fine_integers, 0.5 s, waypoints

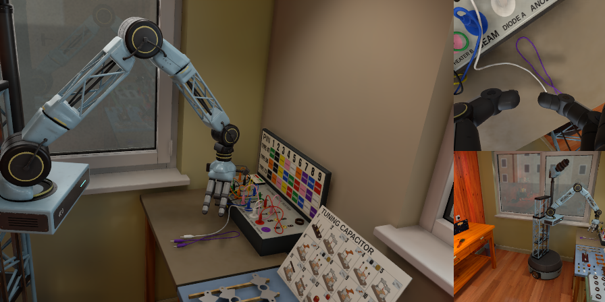R 665 263 894, 1 -9 -100, -25 -97 8, 24, tips 0 -25 158, 30 121 160, 0 22 160, -30 121 160. Base. Camera 609 -1118 1631, 4 93 -35, 100 -2 8
66471,26347,89394,30303,-3795,392,2405,0,-2542,15763,3034,12144,15994,0,2193,15967,-3034,12149,15990,0,0,0

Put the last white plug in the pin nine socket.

55396,21516,83394,30610,337,91,2050,0,-2305,15694,3034,12346,15798,0,1796,15845,-3034,12453,15698,5,1,6
